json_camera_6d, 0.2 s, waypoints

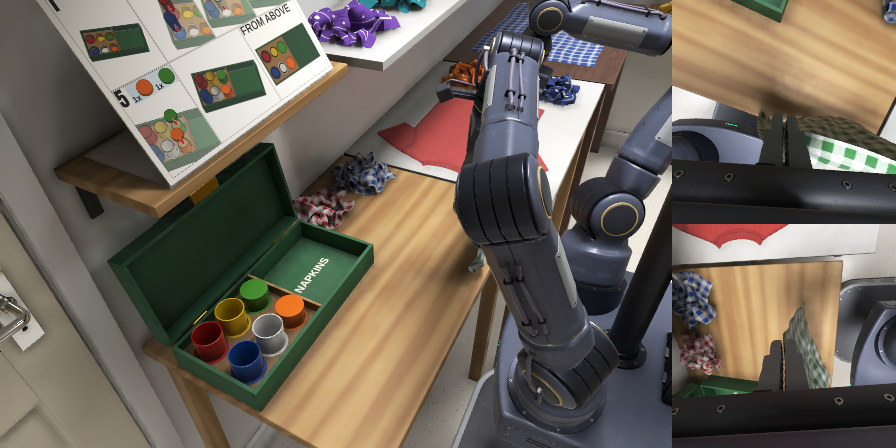R 356 -236 1081, -14 68 72, 87 44 -25, 2. L 244 -102 933, -13 68 72, 25 -68 69, 3. Base. Camera 802, -8 -77 -64
{"right": {"position": [0.356, -0.236, 1.081], "rotation": [0.481, -0.589, 0.649, 0.865, 0.437, -0.246], "gripper": 0.002}, "left": {"position": [0.244, -0.102, 0.933], "rotation": [-0.961, -0.266, 0.079, 0.245, -0.679, 0.692], "gripper": 0.003}, "base": [0.000, 0.000, 0.000]}

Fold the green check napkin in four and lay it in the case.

{"right": {"position": [0.381, -0.237, 1.061], "rotation": [0.481, -0.587, 0.651, 0.864, 0.442, -0.240], "gripper": 0.005}, "left": {"position": [0.269, -0.104, 0.912], "rotation": [-0.958, -0.278, 0.068, 0.247, -0.680, 0.690], "gripper": 0.006}, "base": [0.000, 0.000, 0.000]}
